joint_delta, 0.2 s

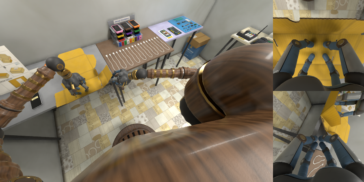R joints 72 64 -117 128 31 -28 70, 608 -60 849, 55 68 -48, 76 -18 62, 14, tips 0 -17 179, 15 -2 178, 0 17 178, -17 0 179. L joints 50 68 -89 109 69 -98 16, 635 208 841, 1 0 -100, -76 65 0, 50, tips 0 35 179, 34 -1 179, -1 -35 179, -35 0 179. Torso joints 271. Base. Head -26 61. Camera 91 -31 1497, 44 -22 -87, -44 -90 0

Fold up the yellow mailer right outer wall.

R420581521461640555424507t500495500i512503502m500506501r494500500 L501494491498493507496505t500502501i504501501m502496501r497497502 T498 B500500500
